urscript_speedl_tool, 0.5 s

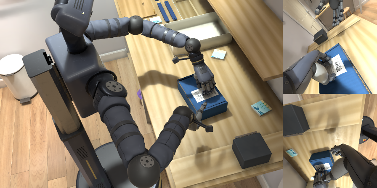R 118 1073 798, 52 33 79, -27 94 -21, 87, tips 15 -4 125, 21 98 125, 4 98 125, -12 99 122, -28 99 105. L 145 1156 1008, 1 100 -2, -40 2 92, 34, tips 15 -22 124, 21 -71 126, 4 -72 125, -13 -71 122, -27 -74 109. Base. Camera 2030, -10 75 66, 99 13 0

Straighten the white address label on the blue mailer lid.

speedl(in_tool([0.000, 0.000, 0.000, 0.00, 0.00, 0.00]), a=5) # right
rq_move(22) # right
set_thumb([0.000, 0.000, 0.000]) # right
set_index([0.000, 0.000, 0.000]) # right
set_middle([0.000, 0.000, 0.000]) # right
set_ring([0.000, 0.000, 0.000]) # right
set_little([0.000, 0.000, 0.000]) # right
speedl(in_tool([0.007, -0.006, -0.013, -0.06, 0.00, -0.01]), a=5) # left
rq_move(164) # left
set_thumb([0.000, 0.000, 0.000]) # left
set_index([0.000, 0.000, 0.000]) # left
set_middle([0.000, 0.000, 0.000]) # left
set_ring([0.000, 0.000, 0.000]) # left
set_little([0.000, 0.000, 0.000]) # left
set_base([0.000, 0.000, 0.000])
